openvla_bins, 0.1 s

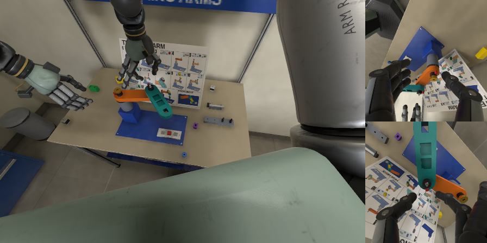R -141 -189 513, -2 48 88, -83 49 -28, 39, tips 0 -29 145, 23 103 129, 0 27 146, -23 103 129. L -381 -99 489, 37 31 88, -43 -78 45, 65, tips 0 42 145, 23 -40 147, 0 -40 147, -23 -40 147. Base. Camera 1482, 1 -51 -86

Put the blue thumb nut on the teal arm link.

129 128 128 128 128 128 79 128 128 128 128 128 128 128 128 128 128 128 128 129 128 128 128 128 128 132 128 128 128 128 128 128 128 128 128 128 128 128 128 128 128
